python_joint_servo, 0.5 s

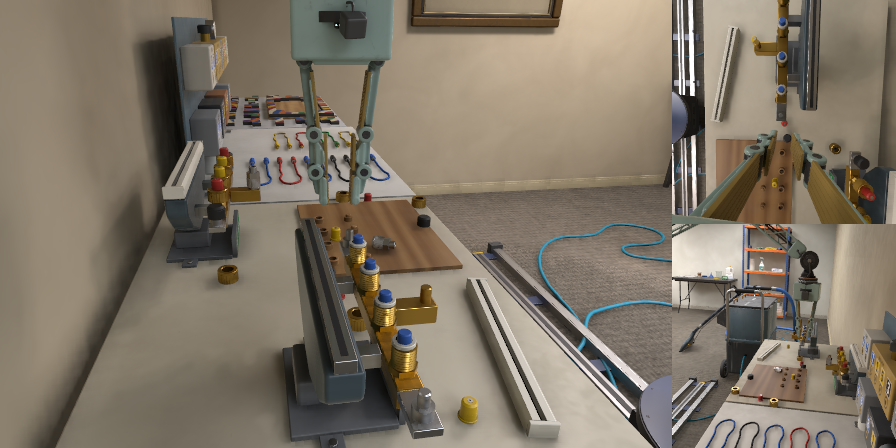R joints -2 58 67 1 55 -82, 1014 44 173, 0 2 -100, 99 -11 0, 29. Torso joints 191. Base. Camera 1117 659 379, -15 -91 -39, -99 16 1
arm.servo_j([-0.040, 1.014, 1.170, 0.018, 0.960, -1.426])
arm.gripper.move(0.029)
torso.move(0.191)
base.move(0.000, 0.000, 0.000)

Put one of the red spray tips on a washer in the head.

arm.servo_j([-0.052, 1.102, 1.178, 0.002, 0.863, -1.774])
